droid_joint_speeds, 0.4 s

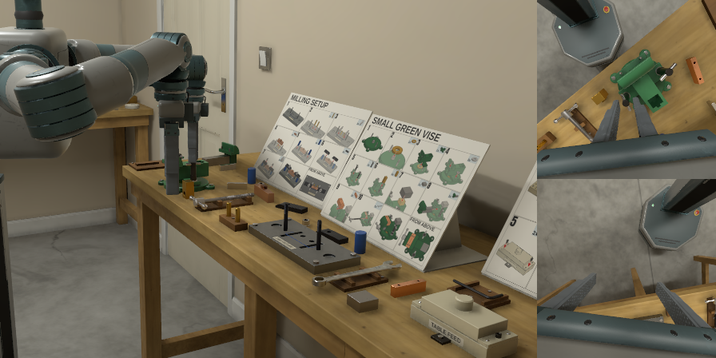R joints 93 77 -78 140 -78 99 -117, 375 -370 189, 0 0 -100, 0 100 0, 128. L joints 87 47 -89 132 -92 91 -104, 453 196 103, 0 0 -100, 16 99 0, 29. Torso joints 710. Base. Camera 343 -1667 535, 17 95 -26, 98 -17 2

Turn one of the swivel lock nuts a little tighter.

[0.00, 0.00, 0.00, 0.00, 0.01, 0.00, 0.00, 0.00, 0.12, 0.11, 0.06, 0.05, 0.15, 0.05, 0.81, 0.77, -0.002, 0.000, 0.000, 0.000]
